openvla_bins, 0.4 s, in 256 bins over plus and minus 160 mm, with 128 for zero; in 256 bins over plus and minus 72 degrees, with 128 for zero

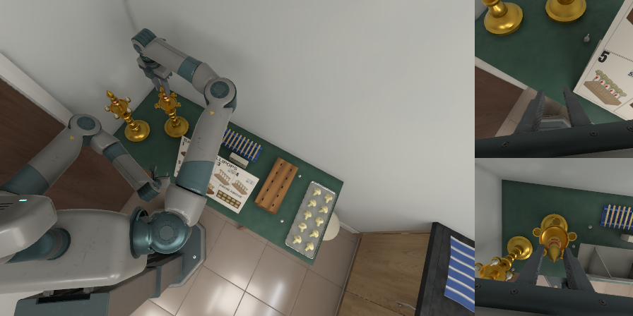R -341 -312 998, -9 34 94, 86 50 -10, 40. L -399 91 1147, -14 -18 97, 99 -10 13, 39. Base. Camera 1227, 9 -34 -94

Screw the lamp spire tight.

128 128 127 134 101 51 79 128 128 128 128 128 128 77 128 128 128
